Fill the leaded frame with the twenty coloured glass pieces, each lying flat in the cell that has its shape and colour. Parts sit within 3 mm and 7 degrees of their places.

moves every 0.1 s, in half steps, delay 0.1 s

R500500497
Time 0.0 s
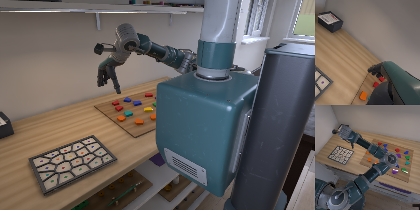C525 R454570439499600500424500565096t515488623i521606624m504606625r487607622l472604602e534553470

Rm500498500
Ri498500500m500481499r500489501l500498501
Ri496500500m500456485r500458494l502476507
Ri495500500m502444462r502436467l506446496
Rm502457456r503448447l507438468
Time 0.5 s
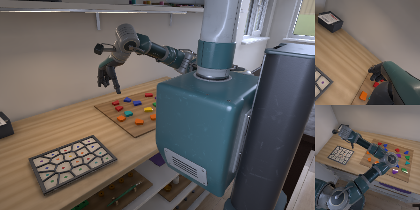C525 R454570439499600499424500565087t515488623i518605624m504574618r487579621l473591608e534553470

Ri498500500m502481467r502476454l504461454
Rr501496475l502487462
Rm500499493r500500493l500501484
Rm500500496l501500495
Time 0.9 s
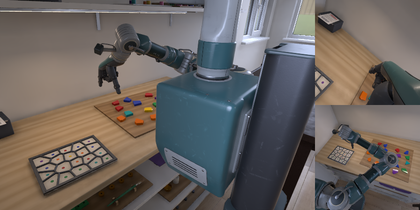C525 R454570439499600499424500565072t515488623i516605624m506544578r490540569l478539563e534553470

Rr500500498 B500499504
Rl500500498 B499496516
B497491532
Rl500500499 B496487548
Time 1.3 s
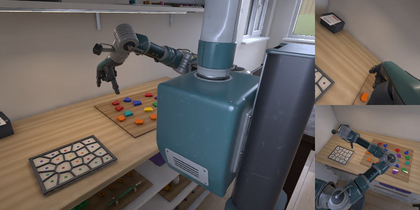C525 R452570437499600499422500563072t515488623i516605624m506544575r490540566l478539560e533553471

R503498497 B495484559
B495481567
B495480572
B495480572
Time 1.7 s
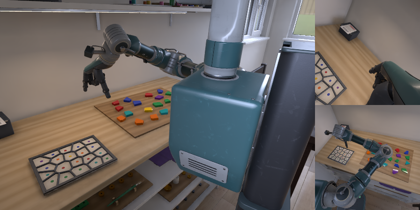C525 R444570424499600499412500548072t515488623i516605624m506544575r490540566l478539560e519553471

B496482568
B496484560
B497487549
B497491535
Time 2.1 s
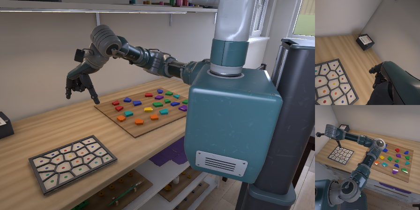C525 R437570409500600499405500530072t515488623i516605624m506544575r490540566l478539560e500553469

B498495519
hold
hold
hold
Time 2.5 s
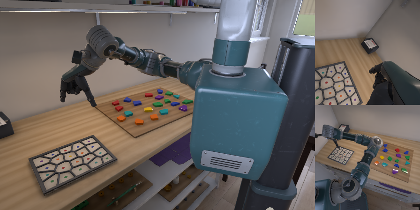C525 R436570404500600499403500525072t515488623i516605624m506544575r490540566l478539560e494552467

hold
hold
hold
R504502495498500499500
R505506491494500498500
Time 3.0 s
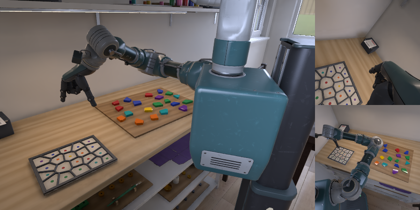C525 R436570404500600499403500525072t515488623i516605624m506544575r490540566l478539560e495553468

R507508488488500495500e509500508
R513512485484498492500e514500512
R517514480478500489500e515508513
R519516474472500487500e518510515
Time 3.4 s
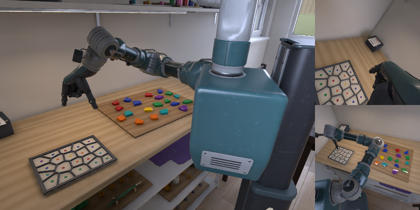C525 R438572402505599490403507524072t515488623i516605624m506544575r490540566l478539560e496553469

R523518470467502483500e521508518
R528514466464504481500e525506521
R534510463458506478500e527510520
R536504460451508475500e532510521
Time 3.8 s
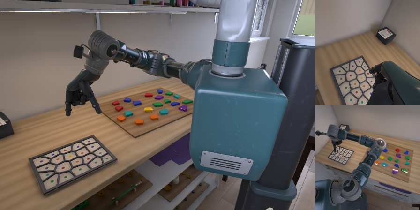C525 R444575394516592465406525522072t515488623i516605624m506544575r490540566l478539560e500554472

R537496458446512471500e535512524
R537486458442514467500e538508524
R533474460439518464500e537510521
R529460465434524460500e543512523
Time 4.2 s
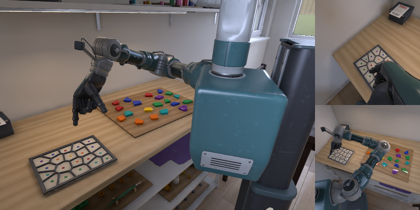C525 R452572385529566431416553515072t515488623i516605624m506544575r490540566l478539560e506556476

R524450471431528455500e545510522
R514436480429532451500e546508523
R501426493427536447500e549506523
R488420508424540442500e555508522
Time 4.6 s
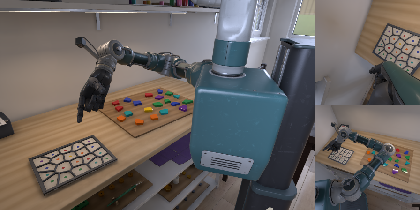C525 R456559379524513404441580496072t515488623i516605624m506544575r490540566l478539560e515557481

R471416528421546439500e557506519
R455416551419550435500e556500518
R442424576418552429500e558498517
R431432601414556425500e564498517
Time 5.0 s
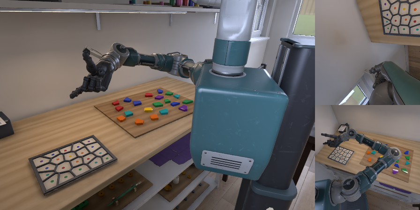C525 R447539387484455412474588460072t515488623i516605624m506544575r490540566l478539560e526558485

R428446627411560423500e567494514
R432470647408560423500e566492511
R441494662405560423500e568490510
R454518670403560426500e569486508
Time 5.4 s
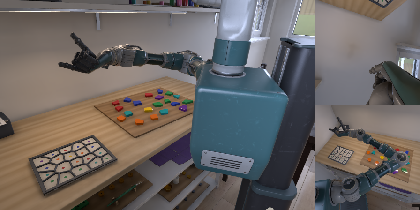C525 R430529418425441470490555417072t515488623i516605624m506544575r490540566l478539560e540556488

R474540671404560431500
R497560666405560433500
R519574659405560439500
R539582647406562445500
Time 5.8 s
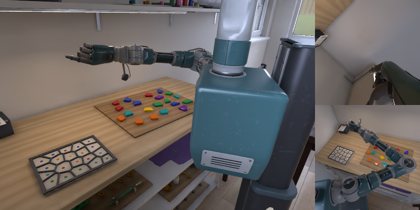C525 R425541456407490535465499406072t515488623i516605624m506544575r490540566l478539560e553553489

R560586634409564450500
R576584618412564455500
R589580600416564461500
R595572582420564465500
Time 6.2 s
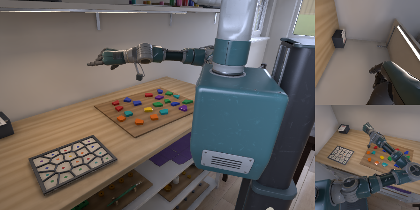C525 R439562485437553557423467445072t515488623i516605624m506544575r490540566l478539560e566550487

R600564565428562468500e553484487
R601556548434558473500e548488486
R595546533441554477500
R587536521450550479500
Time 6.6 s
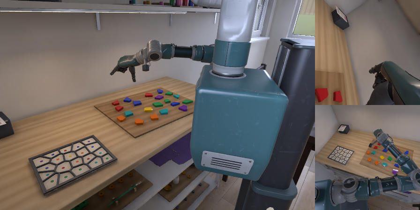C525 R461577497474589537404471501072t515488623i516605624m506544575r490540566l478539560e578546484

R578532510456544481500
R568524502462538484500
R558516499467532486500
R545512496476524488500
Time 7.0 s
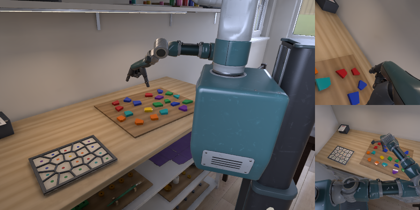C525 R477584499494599512408490537072t515488623i516605624m506544575r490540566l478539560e585543481

R534508497484518492500
R522504495488512495500
R511500496494506498500
hold
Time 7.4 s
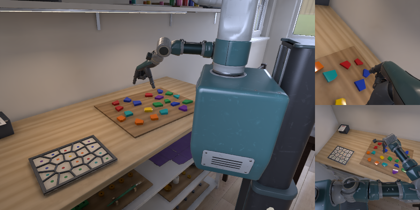C525 R484586498500600500413500549072t515488623i516605624m506544575r490540566l478539560e588541480

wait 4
R501498496
hold
hold
hold
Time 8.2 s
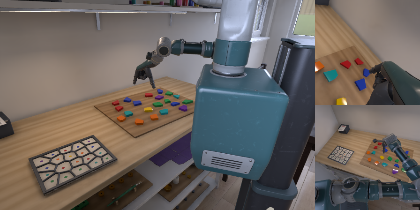C525 R484586498500600500413500549072t515488623i516605624m506544575r490540566l478539560e588541480

R513498516t500505501i499496501
R522498536500502500500t500510501i499490501e514502493
R532498555t500511501i500489501
R539500569500502500500t500513500i500487500
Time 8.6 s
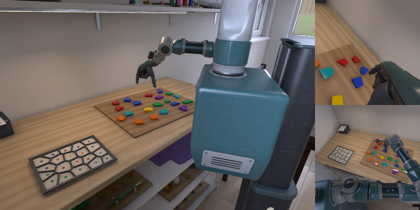C525 R487586503500600500413500549061t515495624i515598625m506544575r490540566l478539560e590541479

R546500580500504500500t500512500i500487500
R546504583t500513500i500487500
R544522581502504501500t500503500i500497500
R542542574t500512500i501490500m500500498r500501499l501500499
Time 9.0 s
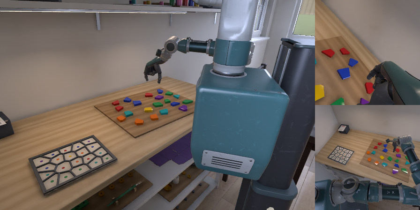C525 R496587520499600499414500551039t515509624i515582625m506544575r490540566l478539560e593540477

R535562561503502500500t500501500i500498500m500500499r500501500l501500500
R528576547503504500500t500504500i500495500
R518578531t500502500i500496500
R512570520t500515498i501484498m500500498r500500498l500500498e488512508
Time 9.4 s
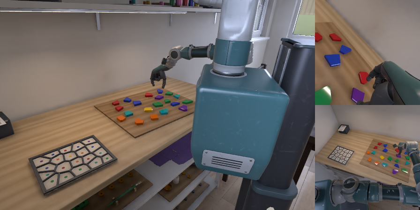C525 R503601533499600500415499553033t515513624i515578625m506544574r490541566l479539560e593540477

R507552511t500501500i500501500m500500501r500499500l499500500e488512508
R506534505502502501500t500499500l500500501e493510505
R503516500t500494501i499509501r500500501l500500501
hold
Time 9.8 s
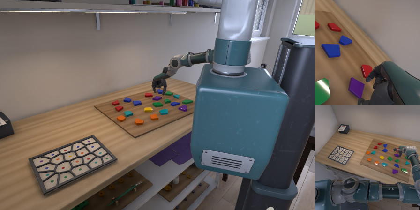C525 R504611536499600501416499554028t515518624i515577625m506544574r490540566l478539560e592542478

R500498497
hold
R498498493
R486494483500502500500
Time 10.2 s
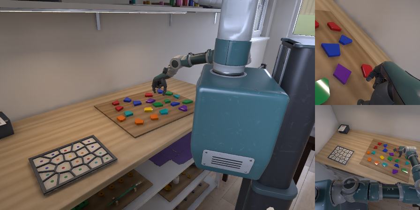C525 R504611536499600501416498554030t515516625i515578625m506544574r490540566l479539560e592542478

R472490468500504500500
R459492453500504500500
R453496447500504500500
R461498457500504500500
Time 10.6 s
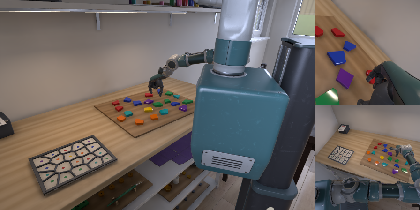C525 R498610529499600501417498556030t515516625i515578625m506544574r490540566l479539560e591542479

R473498470
R488500483500502500500
hold
hold
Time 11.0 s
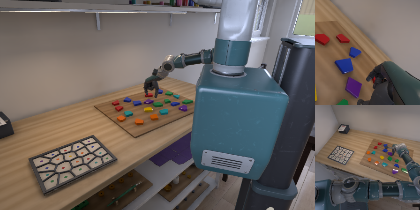C525 R493610524499600501418499558030t515516625i515578625m506544574r490540566l479539560e588542480

hold
R486516486499500502500
R472534477t500504500i500497500
R477540481t500506500i500495500
R492530491502500501500t500506500i500495500
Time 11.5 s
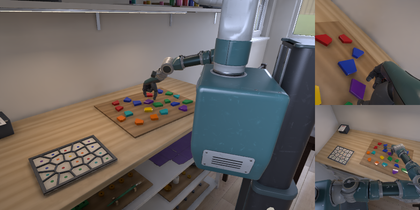C525 R490614522498600500419499558029t515517625i515578625m506544574r490540566l479539560e586543481

R503516497t500505500i500495500
R503506497t500500499i500495500
Rt500499500i500495500
Ri500494500
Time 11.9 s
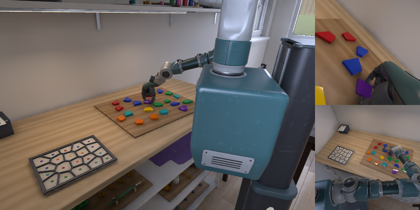C525 R489618521498600501419498558020t515523625i515572626m506544574r490540566l479539560e585543482

Rt500504500i500497499
Rt501509498i501494498m500500497r500500498l500500498
R501494498t501512498i501492498r500500497l501500497
R500476497m500500497
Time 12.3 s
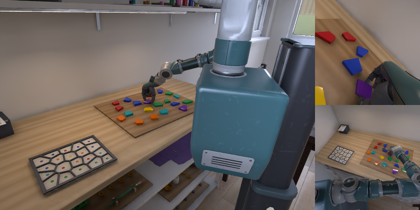C525 R489618521498600501419498558019t515522624i515569625m506544574r490540566l478539559e584543482

R498454493i501490498m500500497r500500497l501501497
R484448469500504500500m500500497r500500497
R469454443500506500500m500500497l500500498
R454470420500508500500t500509498m500500497r500500497l500500498
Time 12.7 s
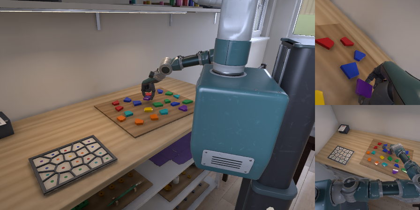C525 R488611519498600500419498559018t516524624i516569625m506544570r490540562l479540555e586543481

R449484408500508500500
R444494401498508499500m500500497r500501497l500501498
R444496401498510499500
R444498401500510500500m500500497l500501498
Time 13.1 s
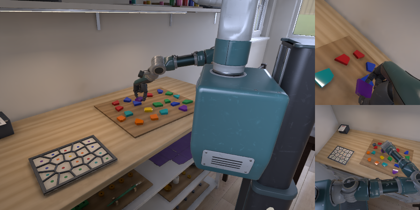C525 R477607500498600500423498563018t515524624i516569625m506544567r490540559l479540553e580545484

R447498401500508500500r500501498
R447500401500508500500
R446500400500510500500m500501499r499501499l500501499
R446500400498510499500e397530508
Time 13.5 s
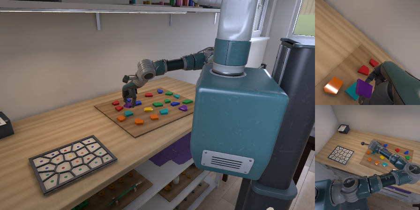C525 R466607480498600500427499569018t515524624i516569625m506544564r490541556l478541551e564551488

R446498403498508499500e393526500
R446496403501508498500r500501500e387526492
R448500400501508498500e380526481
R447500401500508500500
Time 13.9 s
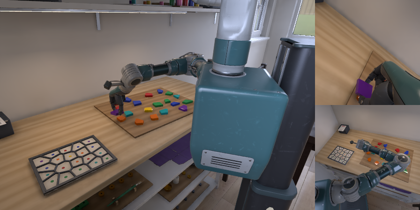C525 R454607459499600500432500574018t515524624i516569625m506545563r490542556l478542551e541558488

R447500401500508500500
R447504401500510500500
R447508404500510500500
R454514415500508500500
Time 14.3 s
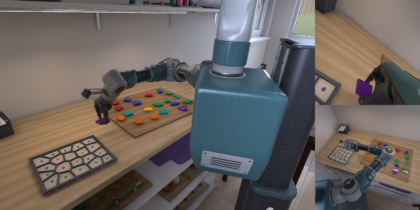C525 R443608439499600500437500578018t515524624i516569625m506545563r490543556l478542551e516564480

R462518427500506500500e429516448
R475518448500504500500e453510463
R486514467500502500500
R494508485
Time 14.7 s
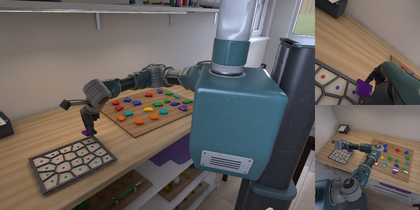C525 R434611424500600500441500581018t515524624i516569625m506545563r490543556l478542551e500567469

hold
R500500497
hold
R501502498
R503512500500502500500
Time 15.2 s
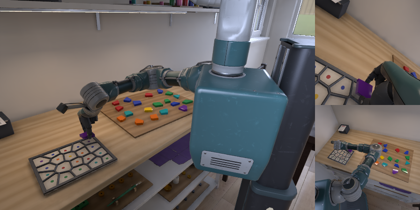C525 R433612422500600500441500581018t515524624i516569625m506545563r490543556l478542551e498568468

R506522499500504500500
R504524498500504500500
R503520497t501507499i501493499
R501512498t500502500i500498500
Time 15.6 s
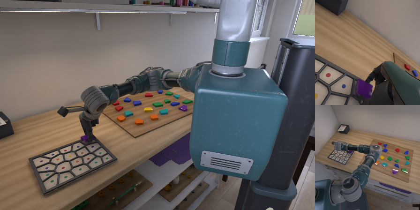C525 R433616422500600500443500582018t515524624i516569625m506545563r490543556l478542551e498571467

R501504498t500499500i500501500
Rt500499500
Rt500499500i500502500
Rt500498500i500503500
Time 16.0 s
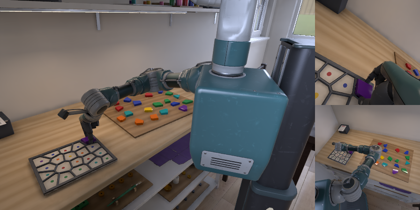C525 R433618422500600500443500582021t515521625i516570625m506545563r490543556l478542551e499571467

Rt500497500i500504500
Ri500505500
Rt500499500
Ri500503500
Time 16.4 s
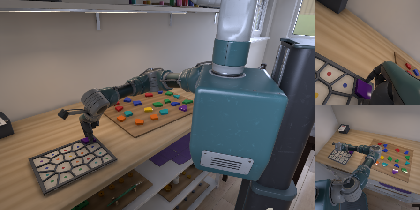C525 R433618422500600500443500582025t515519625i516573625m506545563r490543556l478542551e499571467

R501496498
R501476498
R502456504500502500500t500497500i500503500m500499502r500499502l500499501
R507450529502510501500t500493500i500506500m500499506l501498503
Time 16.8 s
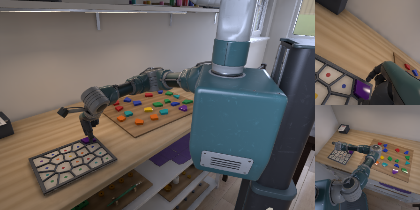C525 R433615422500600500444500583026t515519625i516575625m506545563r490543556l478542551e499571467

R514458561500518500500r500498506l501498506e527460530
R522470589500524500500t500496500m500500506r500499504l500499504e543452542
R529484602500528500500m500500506e558464546
R535494605501528498500r500500502l500500502
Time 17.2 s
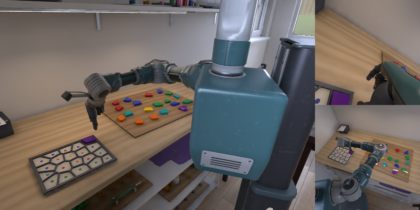C525 R437607437500600500456500590035t515513625i516581625m506544570r490541561l478540556e504563473

R539496603501528498500r500500502
R544498600503528500500i499500500m500500501
R551498598503528500500r500500502l501500502
R557498594502526501500r500500502e573486527
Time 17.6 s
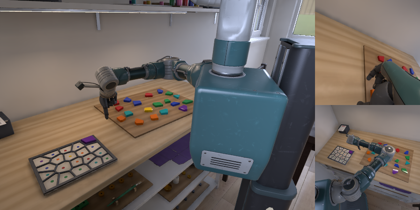C525 R445607459500600500475500597035t515512625i515581625m506544574r490541563l478540558e518561481

R561498593500526500500r500500502e578482526
R566498589501528498500l500499501
R570498585501528498500
R578498578503528500500
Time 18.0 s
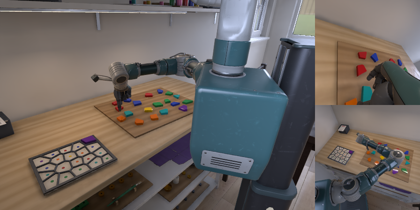C525 R458607479501600500495500600035t515512625i515581625m506544574r490541565l479539559e534558487

R583498575502528501500
R589498569500528500500
R591498563501528498500
R593498557501526498500
